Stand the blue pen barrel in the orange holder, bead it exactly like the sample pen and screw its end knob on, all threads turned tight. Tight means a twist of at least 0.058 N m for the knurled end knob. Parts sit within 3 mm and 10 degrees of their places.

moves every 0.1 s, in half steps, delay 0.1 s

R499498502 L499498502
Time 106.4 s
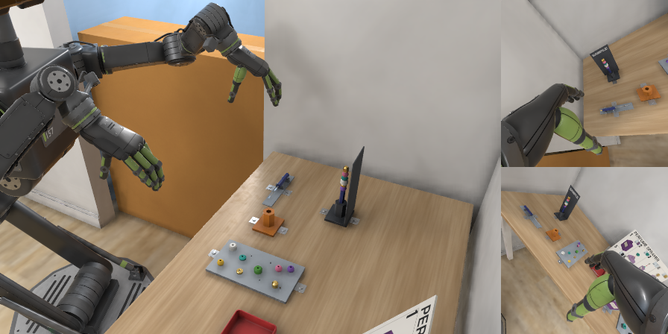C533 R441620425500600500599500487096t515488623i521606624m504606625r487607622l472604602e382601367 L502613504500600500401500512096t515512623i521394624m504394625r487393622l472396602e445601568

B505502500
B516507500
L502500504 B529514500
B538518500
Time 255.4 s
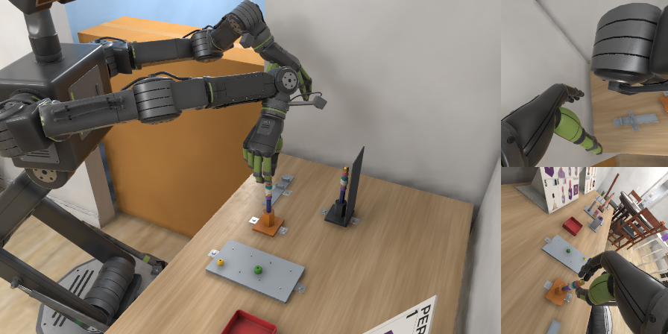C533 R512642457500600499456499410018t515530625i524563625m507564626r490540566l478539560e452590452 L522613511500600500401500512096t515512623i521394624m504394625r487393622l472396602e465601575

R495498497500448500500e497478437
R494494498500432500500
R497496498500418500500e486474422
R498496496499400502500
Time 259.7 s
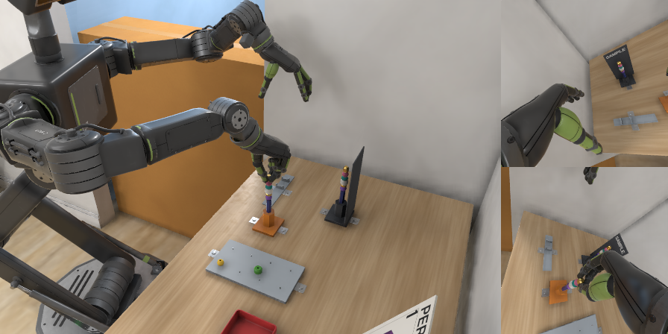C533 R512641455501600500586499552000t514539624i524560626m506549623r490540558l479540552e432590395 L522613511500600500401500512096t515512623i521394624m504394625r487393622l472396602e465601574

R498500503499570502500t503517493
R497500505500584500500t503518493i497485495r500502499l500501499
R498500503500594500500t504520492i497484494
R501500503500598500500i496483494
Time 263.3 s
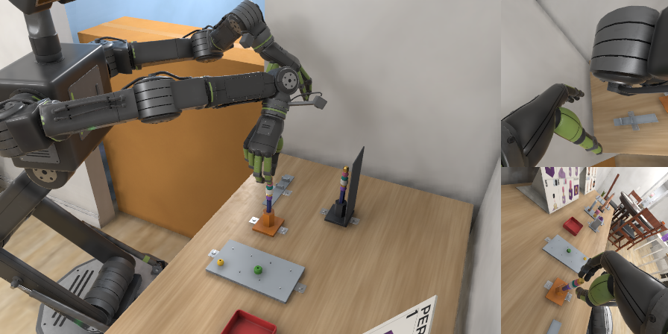C533 R512642457500600499457499410018t515530624i524563625m506564625r490541565l479539559e452590453 L522613511500600500401500512096t515512623i521394624m504394625r487393622l472396602e465601575

hold
hold
R497498498500496500500
R495498497500472500500e501490464
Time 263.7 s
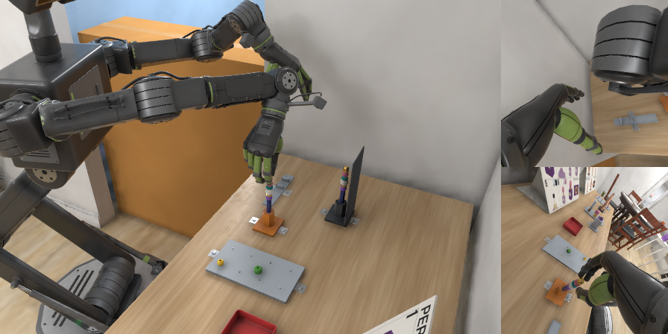C533 R512642457500600499457499410018t515530624i524563625m506564625r490541566l479539560e452590452 L522613511500600500401500512096t515512623i521394624m504394625r487393622l472396602e465601575

R498496496500444500500
R499494494500428500500e491472426
R499496494499414502500
R498496496502398501500e476474404
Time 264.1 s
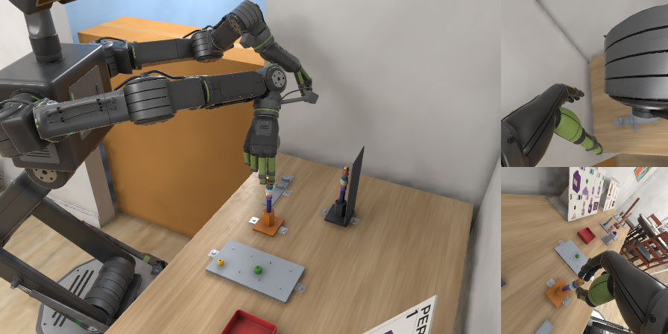C533 R512641456500600499490499401018t515530624i524563625m506564625r490541566l479539560e451585441 L522613511500600500401500512096t515512623i521394624m504394625r487393622l472396602e465601575

R498498496502388501500
R497496493502386501500
R497496493499386502500
R498498496500386500500
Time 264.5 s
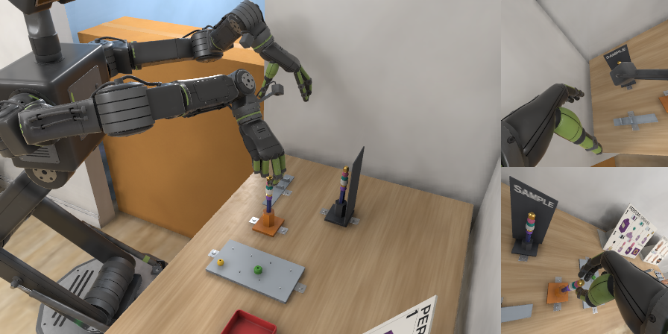C533 R512641456500600500564500423018t515530624i524563625m506564625r490541566l479539560e444580419 L522613511500600500401500512096t515512623i521394624m504394625r487393622l472396602e465601575

R498498499502390501500
R498498499502396501500
R498498499502404501500
R498500499503414499500
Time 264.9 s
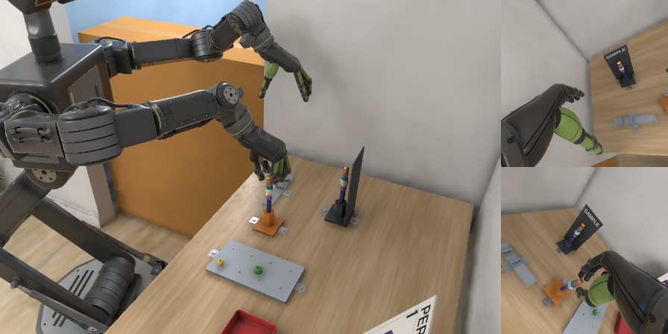C533 R512641455500600500600500495018t515530624i524563625m506563625r490541566l479539560e435583401 L522613511500600500401500512096t515512623i521394624m504394625r487393622l472396602e465601575

R498498499503420499500
R498498499501442498500
R500498500501472498500
hold
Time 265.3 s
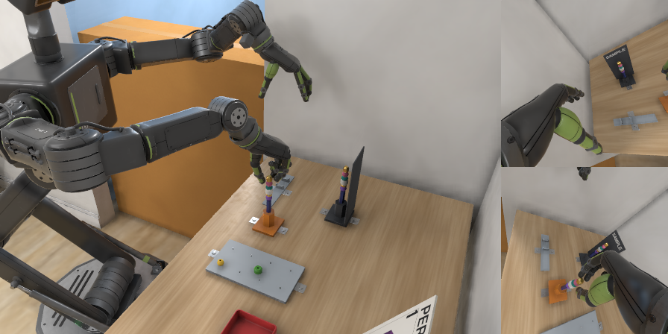C533 R512641454501600500587499549018t515530624i524563625m506563625r490541566l479539560e432590395 L522613511500600500401500512096t515512623i521394624m504394625r487393622l472396602e465601574

hold
hold
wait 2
R498500503
hold
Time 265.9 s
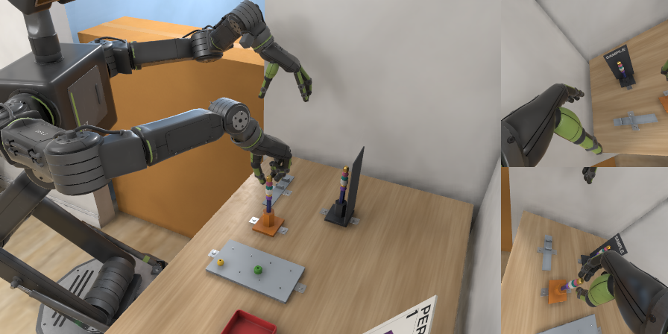C533 R512641455501600501586499552018t515530624i524563625m506563625r490541566l479539560e432591395 L522613511500600500401500512096t515512623i521394624m504394625r487393622l472396602e465601574

hold
Ri500499500m500499500
Rt500504500i500495500m500495500
hold
Ri500495500m500495500
Rt500504500i500495500m500495500
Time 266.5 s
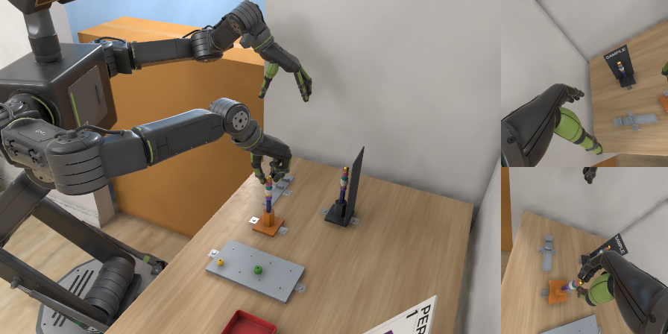C533 R512641455501600501586499552012t515532624i524560626m506560625r490541566l479539560e432591395 L522613511500600500401500512096t515512623i521394624m504394625r487393622l472396602e465601574

Ri500494500m500495500
Rt500499500i500500499m500495500
Rm500495500
Rt501507498i499495498m500499499
